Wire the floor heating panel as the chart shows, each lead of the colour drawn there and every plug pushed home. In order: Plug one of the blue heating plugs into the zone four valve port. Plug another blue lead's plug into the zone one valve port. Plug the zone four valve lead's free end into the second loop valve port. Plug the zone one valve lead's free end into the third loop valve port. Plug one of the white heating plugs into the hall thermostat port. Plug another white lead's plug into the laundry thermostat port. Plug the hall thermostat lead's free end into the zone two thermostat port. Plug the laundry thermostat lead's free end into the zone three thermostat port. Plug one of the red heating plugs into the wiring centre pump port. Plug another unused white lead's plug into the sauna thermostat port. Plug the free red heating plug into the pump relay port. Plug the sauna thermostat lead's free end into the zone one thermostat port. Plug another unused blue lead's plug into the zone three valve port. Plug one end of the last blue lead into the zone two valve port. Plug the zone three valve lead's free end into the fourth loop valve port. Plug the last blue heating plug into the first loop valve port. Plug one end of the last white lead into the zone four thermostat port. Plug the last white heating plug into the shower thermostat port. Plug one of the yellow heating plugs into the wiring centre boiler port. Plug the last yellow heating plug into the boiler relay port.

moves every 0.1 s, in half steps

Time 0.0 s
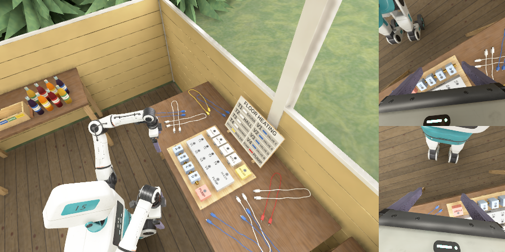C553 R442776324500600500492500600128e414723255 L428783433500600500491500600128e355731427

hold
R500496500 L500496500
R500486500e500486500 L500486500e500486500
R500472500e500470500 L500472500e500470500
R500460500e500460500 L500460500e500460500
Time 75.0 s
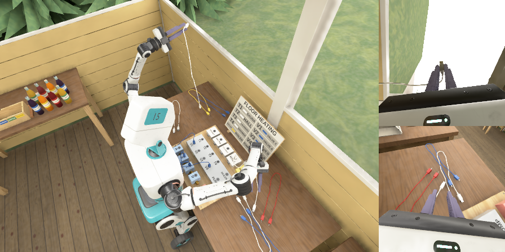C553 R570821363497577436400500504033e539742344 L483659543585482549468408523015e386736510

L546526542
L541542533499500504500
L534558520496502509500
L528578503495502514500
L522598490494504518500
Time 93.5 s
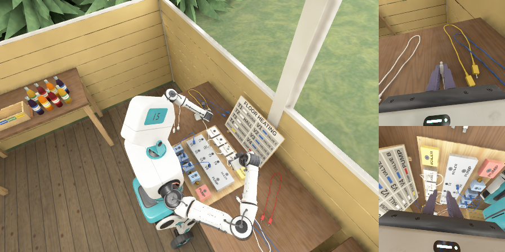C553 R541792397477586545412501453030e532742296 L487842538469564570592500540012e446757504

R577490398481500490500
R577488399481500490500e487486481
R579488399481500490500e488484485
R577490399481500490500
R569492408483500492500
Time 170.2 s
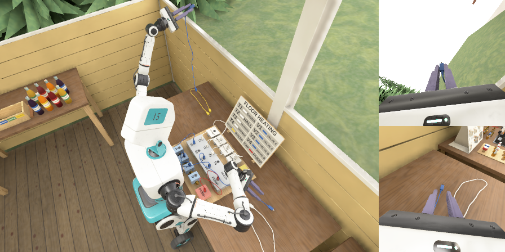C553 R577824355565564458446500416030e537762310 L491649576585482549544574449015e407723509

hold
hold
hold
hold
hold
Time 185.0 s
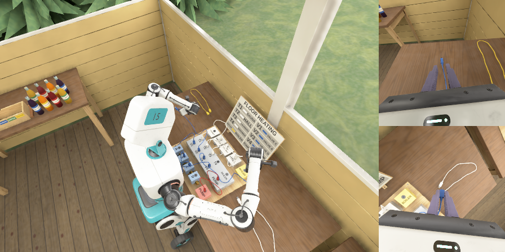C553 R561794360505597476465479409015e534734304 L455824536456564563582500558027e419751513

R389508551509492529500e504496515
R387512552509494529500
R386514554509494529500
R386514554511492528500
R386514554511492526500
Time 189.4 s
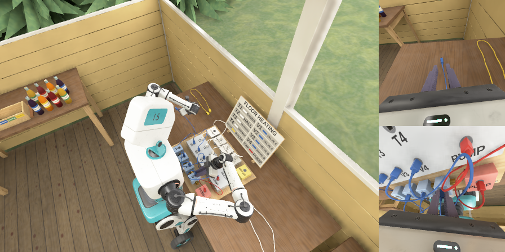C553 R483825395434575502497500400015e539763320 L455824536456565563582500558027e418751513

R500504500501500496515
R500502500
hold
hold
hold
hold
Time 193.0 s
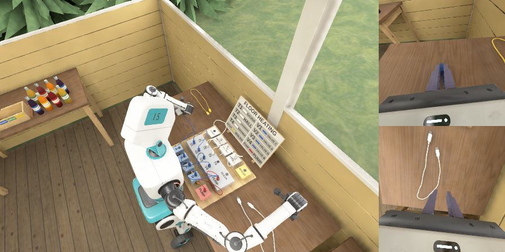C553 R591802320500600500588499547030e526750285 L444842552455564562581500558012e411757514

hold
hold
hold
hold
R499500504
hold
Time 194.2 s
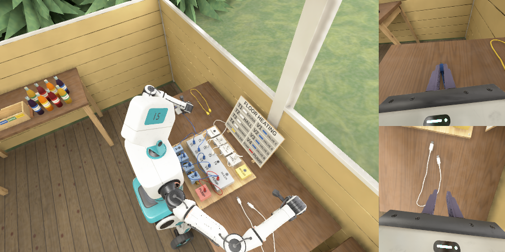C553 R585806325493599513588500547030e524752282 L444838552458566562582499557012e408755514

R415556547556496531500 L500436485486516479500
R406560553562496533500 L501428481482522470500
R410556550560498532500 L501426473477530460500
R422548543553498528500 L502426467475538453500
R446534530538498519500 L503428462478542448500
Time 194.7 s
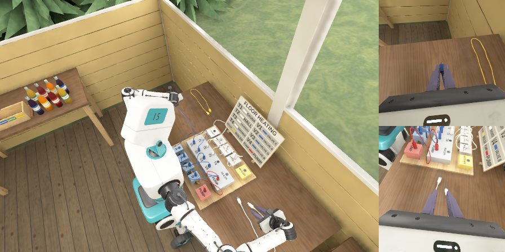C553 R562821337466573559586500550030e515759273 L444818545497584554590479537012e371753506

R468522519522500513500 L504430460482542447500e358556398
R484510508510500506500 L504436451485538456500e400558408
R495504503 L507448438484536469500e439544431
R500502500500500500500 L507466422482532488500e473520466
L509478407483530505500e502502499
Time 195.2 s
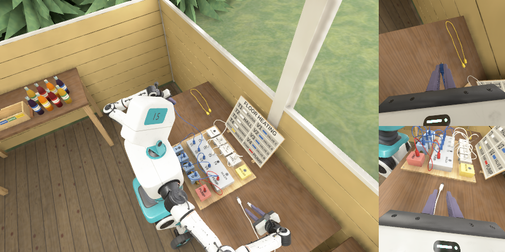C553 R557824340462564566586499551030e514761272 L446803529543584532587452511012e348765485

L511490392480528520500e524484531
L513498381477528531500e546468556
L511504375477528537500e568458571
L511504375476528535500
L509504376474528534500
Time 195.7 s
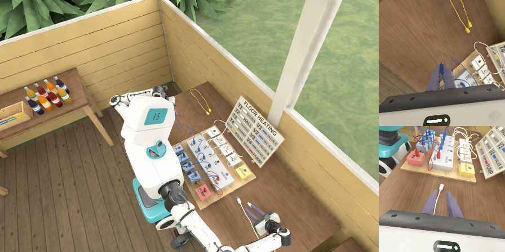C553 R557824340462565566586500551030e514761272 L450801497525597505597475493012e361757499

L509504376472530534500
L511502375469530531500
L511504375468528529500
L509506384466528527500e605468531
L510512396461530526500e603474521
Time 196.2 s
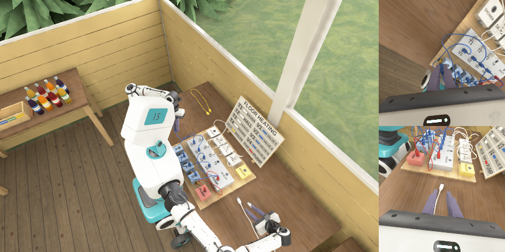C553 R557824340462565566586499551030e514761272 L452802463494596474595497469012e388746512

L510522417461528525500
L505532439462526522500
L503544464466520519500
L502552483472514513500
L500552494483510506500
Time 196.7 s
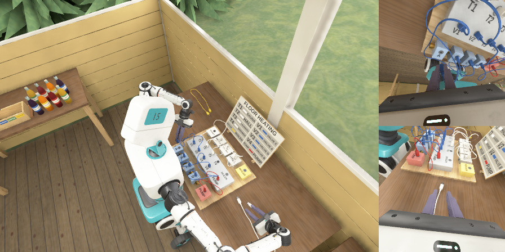C553 R557824340462565566586500551030e514761272 L454811448468579448586500449012e407749514

L499544498493506504500
L500530500
L500520500500500500500
hold
hold
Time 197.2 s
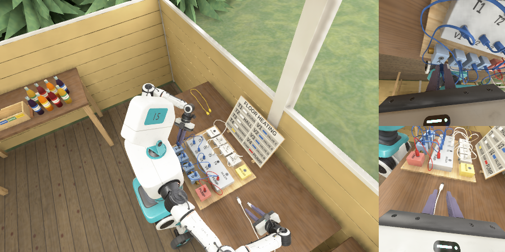C553 R557824340462565566586499551030e514761272 L454819448466576446585500447012e410752514

L501500502
hold
L500500500
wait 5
R499500498
hold
hold
hold
L500506500
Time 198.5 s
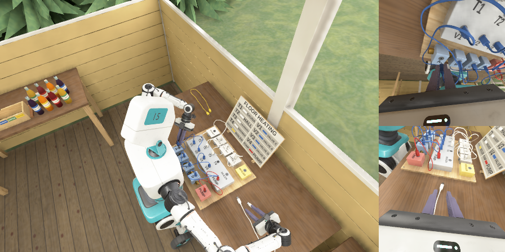C553 R557824340462565566586499551030e514760272 L454819448466577446585500447012e410752514

L502512499
L502518499
L500520500
L500518500
L500514500
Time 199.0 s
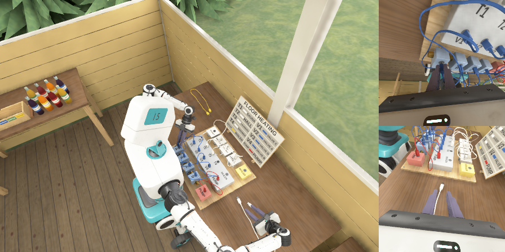C553 R557824339462565566586499551030e514760272 L454824448466576446585500447012e411754514

L500510500
L500510500
hold
hold
L500508500
L500512500
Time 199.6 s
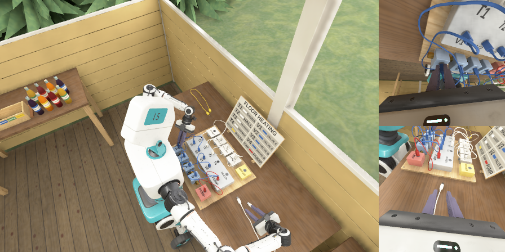C553 R557824339462565566586499551030e514760272 L454824448465576445585500447012e411754514

L500518500e502496501
Re504492501 L500522500
L500518500
L500520500
hold
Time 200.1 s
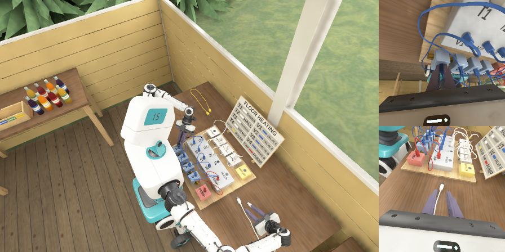C553 R557824339462565566586499551030e514759272 L454826448465576445584500446012e412753514

hold
hold
L500512500
L500504500501498498518
L500502500
hold
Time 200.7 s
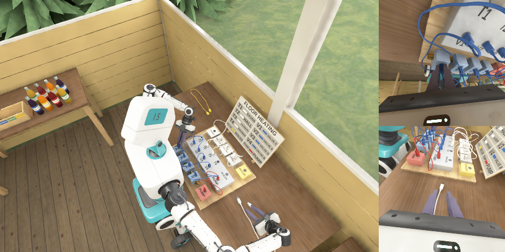C553 R557824339462565566586499551030e514760272 L454826448466576445585500447012e411753514

L500500500502500499500
hold
hold
R499502502
R495508512 L503492503
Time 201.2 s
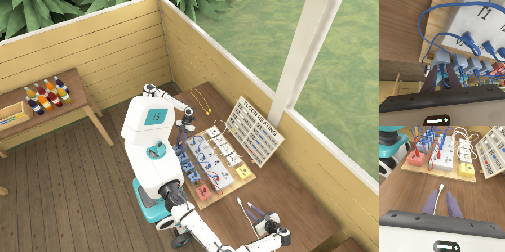C553 R557824340462565566586499550030e514759272 L454825448466577446585500447030e411753514

R487518522 L506480509
R475534539500502500500 L511458518
R469546556500504500500 L515436527
R469550556500504500500 L521418534502498499500
R473550546 L525410541504494501500
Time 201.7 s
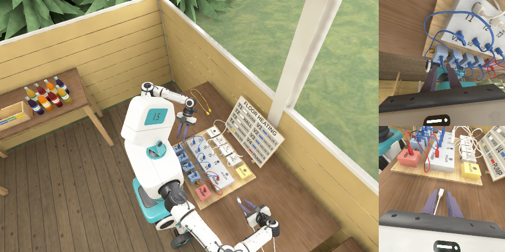C553 R550835352463565567587500549030e514762273 L459809455467577446586500448030e410749514

R481542532500502500500 L529416557511486503500
R490534517 L535430573519476503500
R496524507 L544450592525462502500e493472498
R499514504502500499470 L550468605530452503500e487472497
R499508502 L549478611531448500500
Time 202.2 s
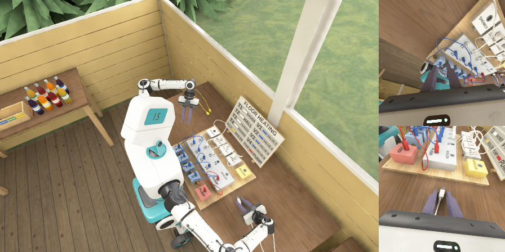C553 R548842356463564568588499548030e516764275 L470794479482588455598510480030e408741514

L552480613531444498500
L554480614528442497500
L552480615525442493500
L549484603521446493500
L541488588516454492500e499486498
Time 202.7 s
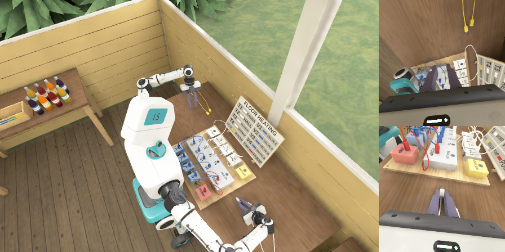C553 R547842356463564567588500548015e516765274 L483788509506596472594504534030e407739513

L531492564513468493500
L521494540507480496500
L511498518504490499500
hold
L502502501
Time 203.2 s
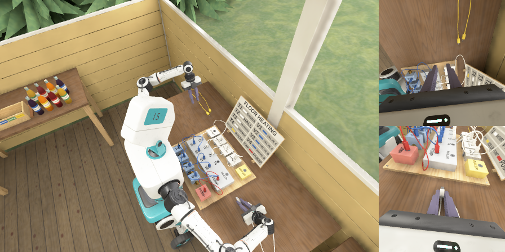C553 R547842356463564567588500548015e516764275 L487786516511597478589500547030e408737513

hold
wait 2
R502494501
R502484501498502501500 L500500500
R501464502495506505500
R497446505494510510500
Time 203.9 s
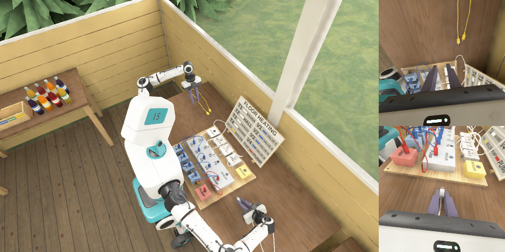C553 R548838356464565567589502546015e515763274 L487787516511597478589500546030e408737513

R494428510490518517500
R493416512484526527500
R494406516478536535500
R491404521474542542500
R490404523473546546500
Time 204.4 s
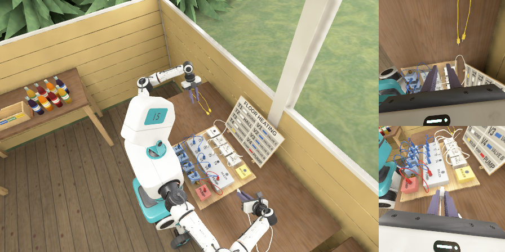C553 R546815360465567565593532517015e512756270 L487787516511597478589500546030e408737513

R490408525471550547500
R486422533471552547500
R482438542473552546500
R478460551473552546500
R474478560473552546500
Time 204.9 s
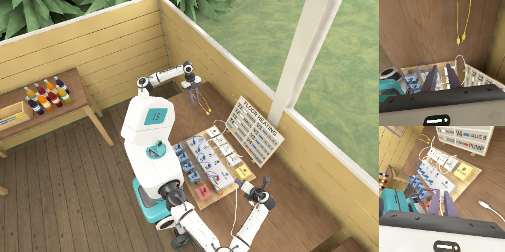C553 R541795370466570563566565463015e514754272 L487787516511597478589500546030e408737513

R473496571474552544500
R470508576474552544500
R469514578474554544500e537496538
R469514578474556544500
R468512576474556544500
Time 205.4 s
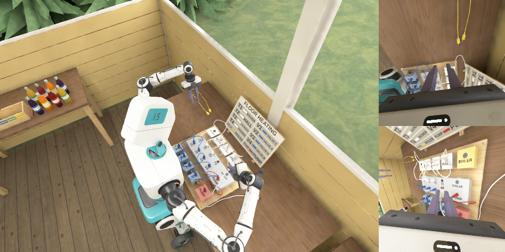C553 R533797391468573561508566425015e524754282 L487787516511597478589500546030e408737513

R468514576474554544500
R469514578474554544500
R468516576474556544500
R472518567476556541500
R477524555475556539500
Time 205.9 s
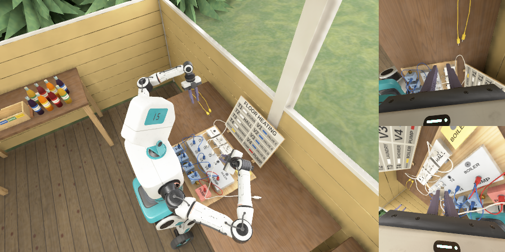C553 R524801412468575559445536424015e533752298 L487787516511597478589500546030e408737513

R484532541477552539500
R489540528480546534500
R493550514484538527500e507500519
R499554504487530520500e503508512
R501550502493518512500e502516508
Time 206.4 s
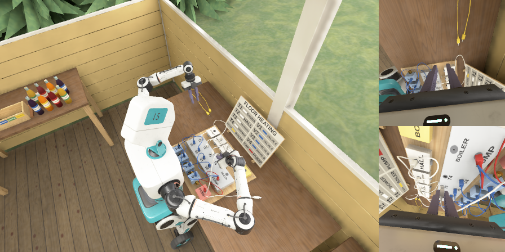C553 R521813419470577557414504450015e536753305 L487786516511597478589500546030e408736513

R500544500498508507500e501512504
R501530498e500508500
R499516498e500506500
R500508500e500504500
Re500502500
